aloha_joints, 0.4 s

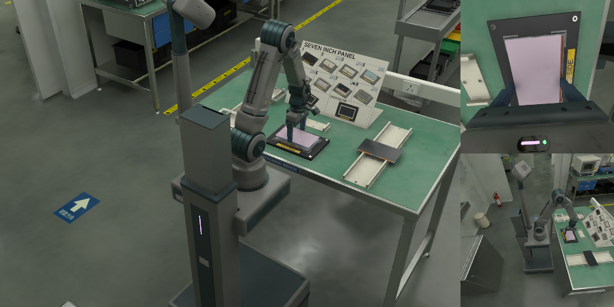R joints 4 21 7 131 -5 29 95, 427 15 40, -1 0 -100, -100 -3 1, 93. Torso joints 462. Base. Camera -1066 -863 1218, 62 51 -60, 62 -78 -3
[0.066, 0.366, 0.121, 2.288, -0.093, 0.499, 1.665, 0.84, 0.462, 0.000, 0.000, 0.000]

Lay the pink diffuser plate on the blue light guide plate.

[0.062, 0.381, 0.117, 2.290, -0.096, 0.482, 1.668, 0.82, 0.462, 0.000, 0.000, 0.000]
